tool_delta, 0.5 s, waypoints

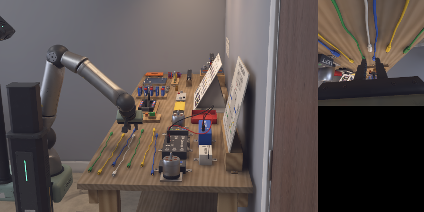R -130 618 1935, 8 71 70, -99 1 10, 21. Base. Camera 670, 0 26 97, 100 2 0

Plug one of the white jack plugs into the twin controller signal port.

R509500508500500500497 B500500500
